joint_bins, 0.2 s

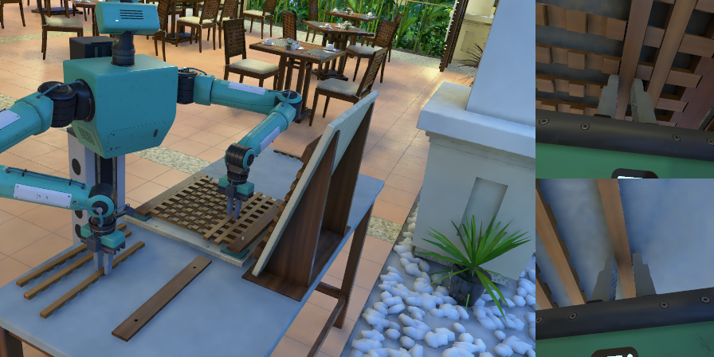R joints 74 68 -90 118 77 -79 -56, 478 -347 21, 0 0 -100, 95 30 0, 20. L joints 89 36 -104 112 -96 77 3, 508 122 47, 0 0 -100, 96 27 0, 17. Torso joints 611. Base. Camera 1467 -943 863, -56 71 -43, 74 66 13

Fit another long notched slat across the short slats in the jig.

128 128 128 128 128 128 128 20 128 128 128 128 128 128 128 18 128 128 128 128
